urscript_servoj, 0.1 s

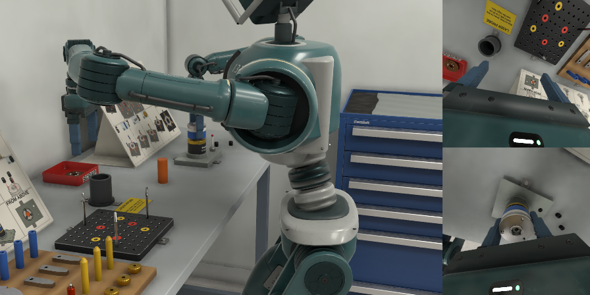R joints 73 103 -81 123 -91 82 -5, 288 -454 95, 0 -1 -100, 42 -91 1, 57. L joints 102 15 -94 82 -79 91 -113, 483 21 188, 0 0 -100, 0 100 0, 110. Torso joints 401. Base. Camera 28 1324 570, 10 -95 -28, -99 -10 1
servoj([1.2827, 1.7985, -1.4100, 2.1434, -1.5882, 1.4376, -0.0841]) # right
rq_move(123) # right
servoj([1.7744, 0.2621, -1.6335, 1.4393, -1.3752, 1.5872, -1.9671]) # left
rq_move(0) # left
set_torso([0.401])
set_base([0.000, 0.000, 0.0000])

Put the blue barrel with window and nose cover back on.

servoj([1.2733, 1.7964, -1.4196, 2.1424, -1.5979, 1.4209, -0.0822]) # right
rq_move(145) # right
